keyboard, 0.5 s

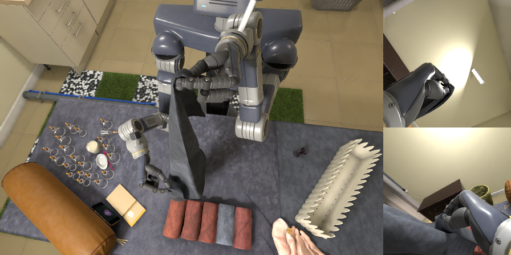R -132 698 86, 84 32 -43, -45 -1 -89, 0, tips 15 41 123, 17 55 124, 7 45 63, -10 43 56, -22 42 51. L -32 268 193, -87 -26 -42, -43 -1 90, 0, tips 11 -46 123, 21 -47 124, 6 -45 63, -10 -43 56, -22 -42 51. Camera 1135, -6 92 40, 100 7 0

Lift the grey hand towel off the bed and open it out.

R> d5 i1 q1 j1 L> a3 r4 j1
